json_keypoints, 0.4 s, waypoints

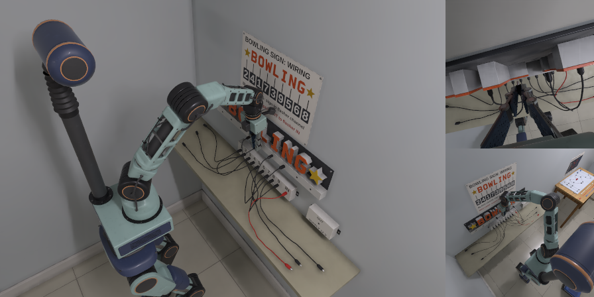R 567 7 236, 17 1 -98, 3 -100 0, 11. Base. Camera -145 -784 1205, 41 60 -68, 83 -56 1
{"arm": {"points": [546.6, 6.6, 354.2, 567.1, 22.9, 236.1, 567.9, -8.4, 236.0]}, "base": [0.0, 0.0, 0.000]}

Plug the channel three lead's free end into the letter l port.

{"arm": {"points": [562.1, 6.5, 354.5, 582.9, 17.1, 236.4, 583.4, -3.1, 236.4]}}
